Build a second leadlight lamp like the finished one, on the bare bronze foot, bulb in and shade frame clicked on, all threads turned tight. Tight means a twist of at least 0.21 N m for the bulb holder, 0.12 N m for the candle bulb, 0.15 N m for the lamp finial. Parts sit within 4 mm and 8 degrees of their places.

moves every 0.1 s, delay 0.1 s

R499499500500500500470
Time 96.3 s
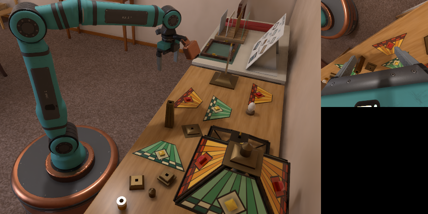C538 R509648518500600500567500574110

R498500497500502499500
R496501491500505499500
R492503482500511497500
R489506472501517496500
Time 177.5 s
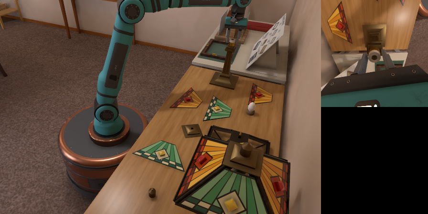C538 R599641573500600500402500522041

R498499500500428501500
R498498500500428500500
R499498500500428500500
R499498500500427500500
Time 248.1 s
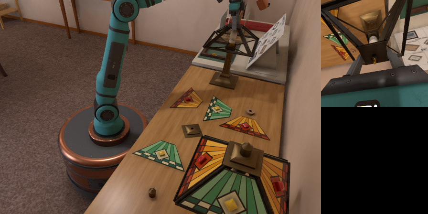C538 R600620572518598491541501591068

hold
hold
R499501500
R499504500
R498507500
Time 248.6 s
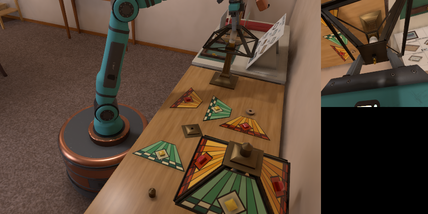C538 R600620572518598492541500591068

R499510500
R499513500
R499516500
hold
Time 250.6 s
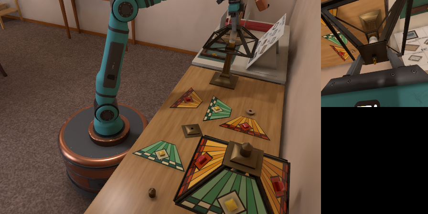C538 R600621572520598491541500591068

hold
hold
hold
hold
R497487500500500501500
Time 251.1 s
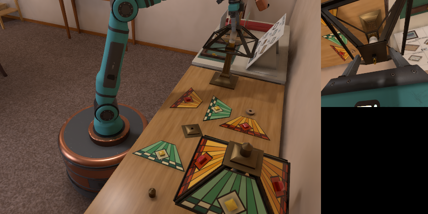C538 R600621572520598491541500591084

R495476499500500501462
R487466490500499501500
R477466477500497502500
R466478462500494502500
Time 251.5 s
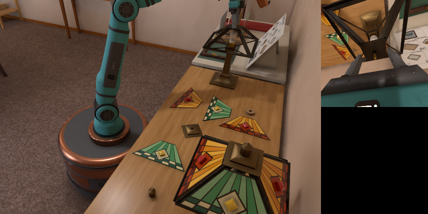C538 R599615572518598491540500591062

R459494451499491503500
R457509445499489503500
R457517443499488504500
R458522443499488504500
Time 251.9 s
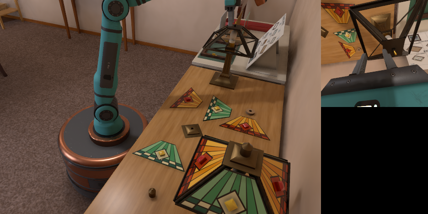C538 R588611557516598492532502595046

R459524444499489504500
R459526444499490503500
R460527444500492502500
R460528444500493502500
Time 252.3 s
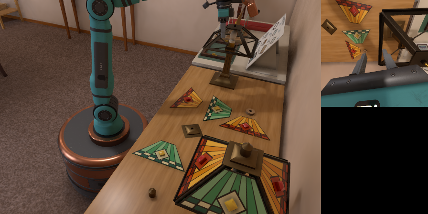C538 R576619539513599494520504598046

R461528444500493502500
R461529444499493502500
R461529444499493502500
R461530444499494502500
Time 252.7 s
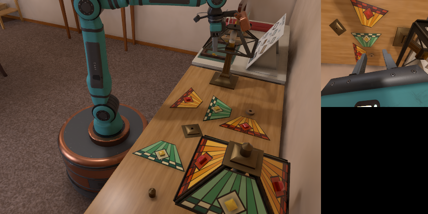C538 R564629520511599495511503599046

R462530444499494502500
R462530445500495502500
R462530445500494502500
R462530445500494502500
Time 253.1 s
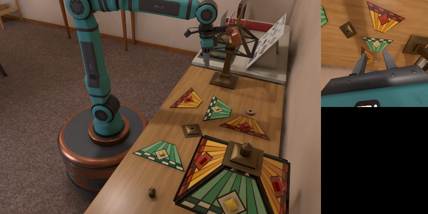C538 R552639502510599496504504600046

R462531444499494502500
R463531444499494502500
R462531445499493502500
R462531445500493502500
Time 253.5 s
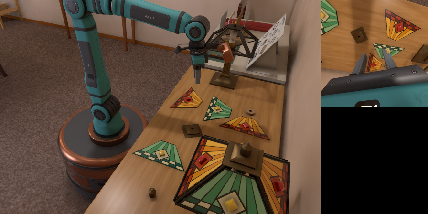C538 R540650483508600497497504600046

R462531445500492502500
R463531444500492502500
R463531444499491502500
R463531444499491503500
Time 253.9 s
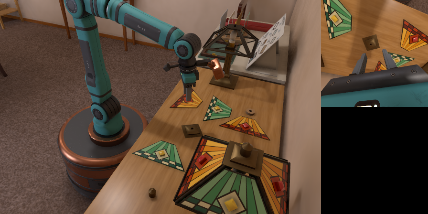C538 R528660465506600498489503599046

R463531445500490503500
R463531444500489504500
R464531444500488504500
R464531444500488503500
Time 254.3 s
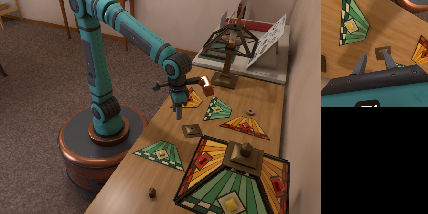C538 R517671447504600499478502597046

R465533446500490503500
R469539453500492502500
R476544463500494502500
R485544477
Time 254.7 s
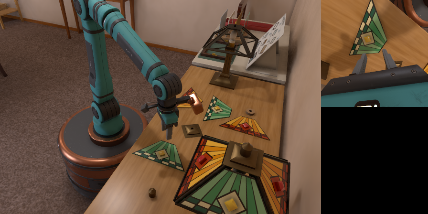C538 R507680431501600500467501594046

R493539488
R497526496
hold
hold
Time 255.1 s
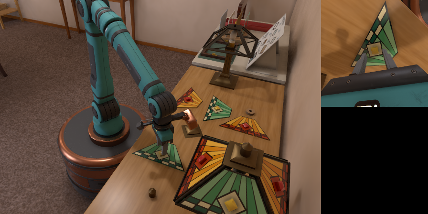C538 R502695423500600500463500593046

hold
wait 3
R501499501
hold
hold
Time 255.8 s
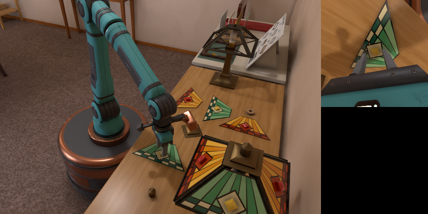C538 R502696423500600500463500593046

R500499501
R500499501
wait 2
R500505502
R499511502
R499515502
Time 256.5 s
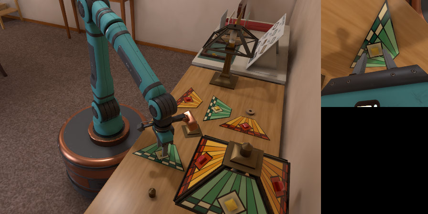C538 R503696423500600500463500593046

R499515502
R500510502
R500505501
hold
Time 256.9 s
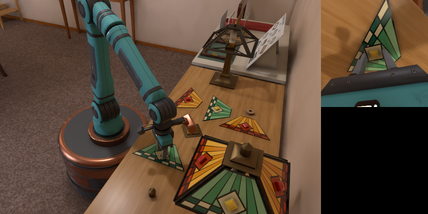C538 R502702424500600500463500593046

R499499501500500500460
R499499501500500500460
R500499501500500500465
hold
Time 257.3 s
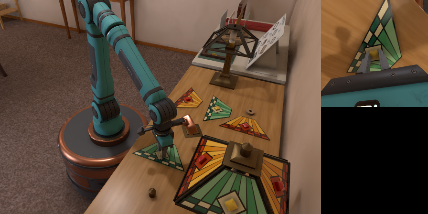C538 R502702424500600500463500593022

hold
hold
R500489501
R501479503
R509466513502500499500
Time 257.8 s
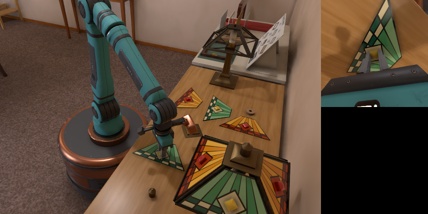C538 R503701424500600500463500593021

R518457525505500498500
R528455538508500496500
R534456546511500495500
R537460550512500494500
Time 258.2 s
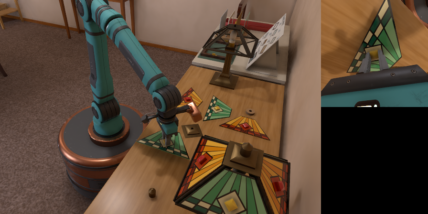C538 R508688432502600505463496593021

R539462552513500494500
R539463553512500494500
R539464554511500495500
R539465554510500495500
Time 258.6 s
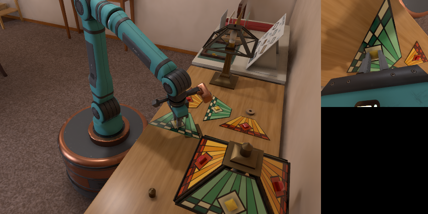C538 R521676448508598518463486592021

R538466555509500496500
R538466555509500496500
R539466554508500496500
R539467554508500496500
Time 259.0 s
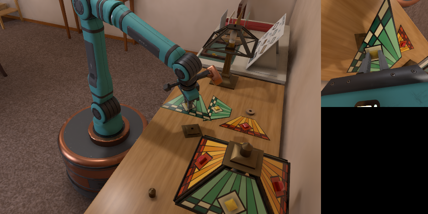C538 R533666466512595528462479590021

R539467554508500496500
R538467554508501497500
R538467555507501497500
R539468555507500497500
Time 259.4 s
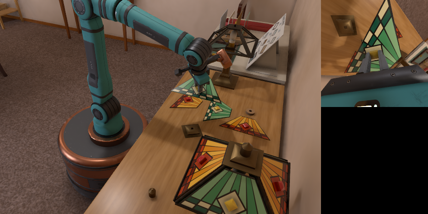C538 R545655483515592535462473588021

R539468555507500496500
R539469555508500496500
R539468555509500496500
R538469555509500496500
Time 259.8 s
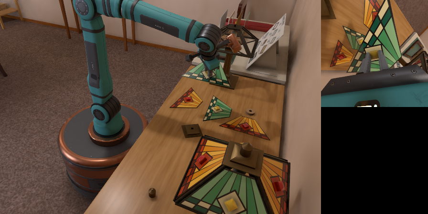C538 R558646501518589542461468586021

R539469555510500495500
R539471556510501495500
R539472557512501494500
R539474558513501494500
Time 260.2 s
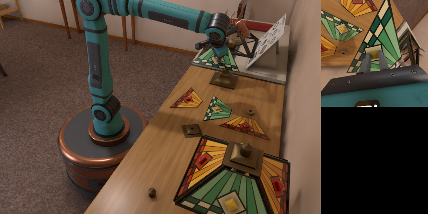C538 R570636519522583551459461583021

R539476559513500493500
R538480556512500494500
R534486552510500495500
R526495542507500497500
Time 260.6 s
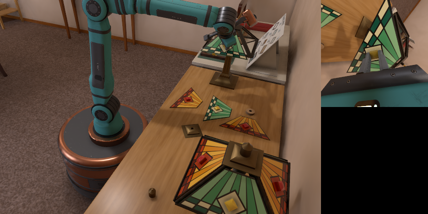C538 R583629538527575561457453577021

R517504531
R509507518
hold
hold
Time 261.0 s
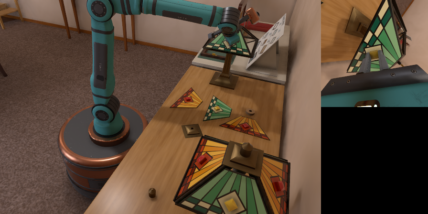C538 R589631548528571564456450575021

hold
R499498500
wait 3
R497498499
hold
hold
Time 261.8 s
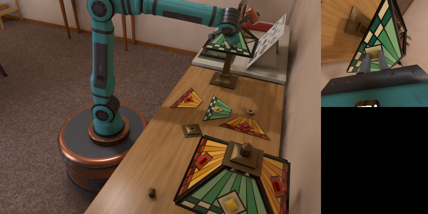C538 R589631548528571564456450575021

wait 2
R500499503501500499500
R501501506
R502504508
R502505508
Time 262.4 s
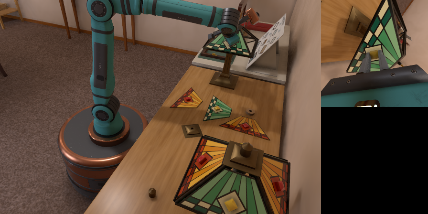C538 R589631549529571565456450574021

hold
hold
hold
hold
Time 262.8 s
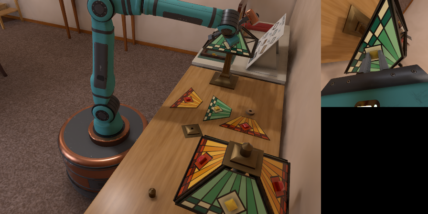C538 R590633550529570565456450574021

hold
R498499501
R499500501500500500516
R499499500
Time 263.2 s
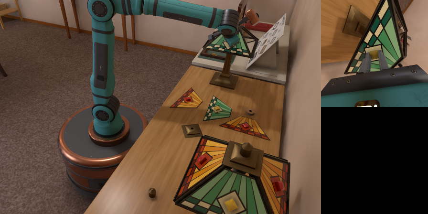C538 R590633551528571565456450574021

hold
hold
hold
hold
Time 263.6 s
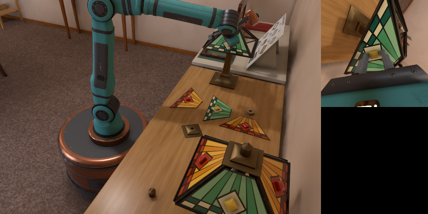C538 R590633551529571565456450574037

R495492493
R491485485499499500509
R486484475497495498500
R484487469493490495500
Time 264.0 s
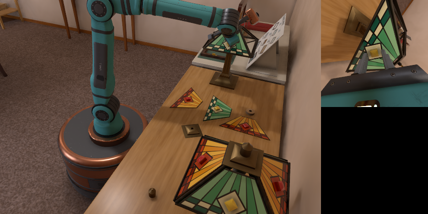C538 R588631548529571565455450574046

R484496467491485493500
R486504469489481492500
R488513470489480492500
R490520470489479492500
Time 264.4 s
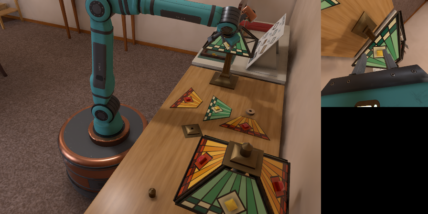C538 R584630538524575562440461570046

R492525469489479493500
R493530468489478493500
R495531471490478494500
R495530474491478494500
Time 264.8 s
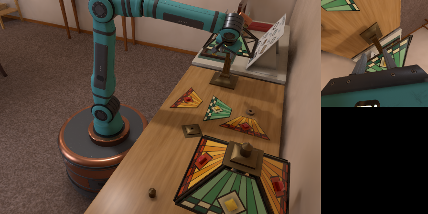C538 R582638528516580557422475557046

R495529476491478494500
R494530477491477494500
R495532477492477494500
R494534477493477494500
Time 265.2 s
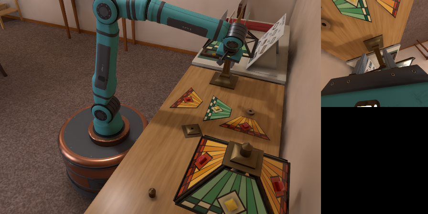C538 R581649520508585552408486537046

R494535477493477495500
R493537477494476495500
R493538477494476496500
R493539477495476496500
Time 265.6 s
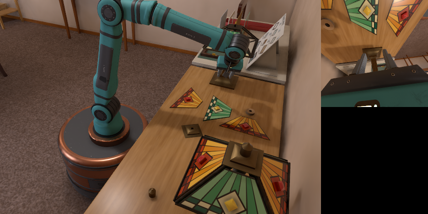C538 R579661512501588547401494512046

R493538478495476497500
R493537480495476497500
R493536481496475497500
R493536483497476497500
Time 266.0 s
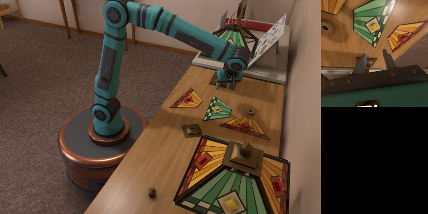C538 R578673505492591542401499485046

R493540486498480498500
R494543491498485499500
R494542497
R495537502499496500500
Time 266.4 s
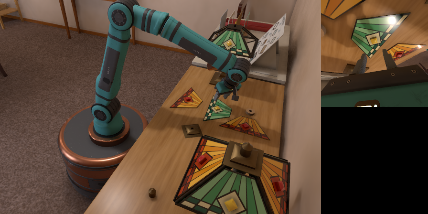C538 R576687501486592537407500463046

R496523503
R497512502
R499503501
hold
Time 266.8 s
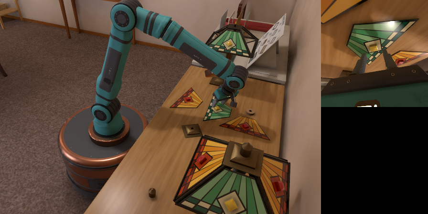C538 R575695501485592536408500461046

hold
hold
R498505501
R498510502
R497515503
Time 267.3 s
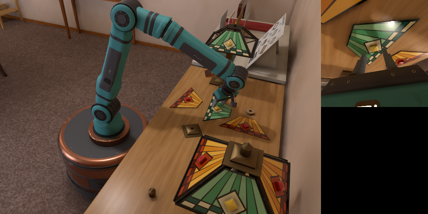C538 R575696502485592536408500461046

R497514503500499500500
R497510502
hold
hold
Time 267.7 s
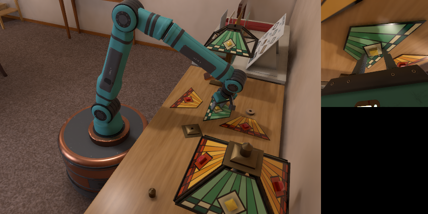C538 R575700502485592536408500461046

R499499500500500499460
R499498500500500499460
R499498500500500500466
hold
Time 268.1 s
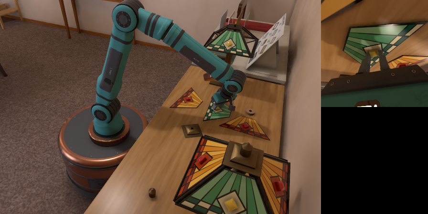C538 R575701502485592536408500461022

hold
hold
R499488500
R497477502499501500500
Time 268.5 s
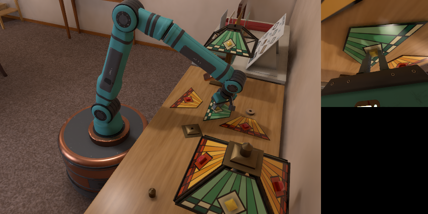C538 R574701502485592536408500461021

R487462509497504500500
R476453517494507501500
R465448524492509501500
R460448528491511502500
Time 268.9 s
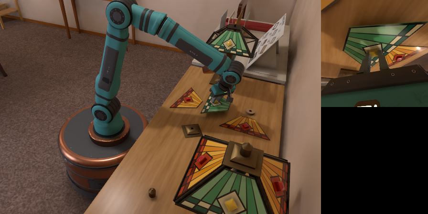C538 R570690506486593533406498465021

R457450530491512502500
R456451531491512502500
R456451532491512501500
R456451532491513501500
